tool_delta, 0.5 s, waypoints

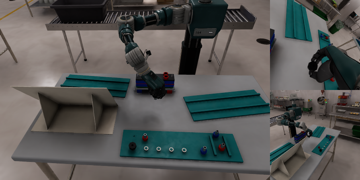R 80 631 683, -2 100 0, 87 2 -49, 25, tips 15 27 124, 25 67 125, 6 66 125, -10 43 56, -22 42 51. Base. Camera 751, -2 66 75, 100 4 0

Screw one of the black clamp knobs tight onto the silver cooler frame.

R549504483500500456486t504519495i498488497m500492497r500499500l501499501 B500500500
